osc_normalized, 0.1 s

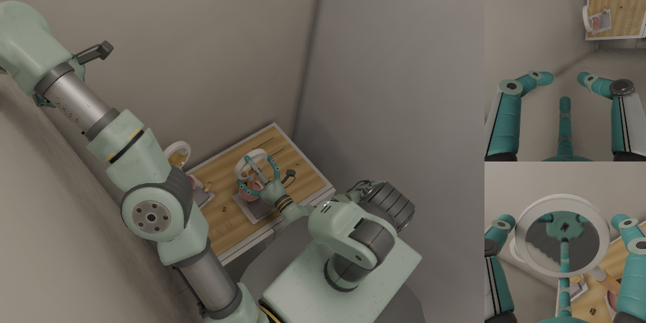R 444 -186 253, 99 -14 0, -4 -26 -96, 136, tips 0 -80 146, 67 36 147, -64 35 147. L 585 154 771, 41 -20 -89, -89 -30 -34, 40, tips 0 28 147, 24 -14 146, -24 -14 147. Base. Camera 36 236 1265, 38 -35 -86, -69 -72 -2

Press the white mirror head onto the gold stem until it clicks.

[-0.076, 0.010, -0.003, -0.112, 0.019, 0.001, -1.00, 0.000, 0.007, 0.006, -0.007, 0.000, 0.000, 0.000, 0.000, 0.000, 0.000, 0.000, 0.000, 0.000, 0.000, 0.000, 0.44, 0.000, 0.000, 0.000, 0.000, 0.000, 0.000, 0.000, 0.000, 0.000, 0.000, 0.000, 0.000]
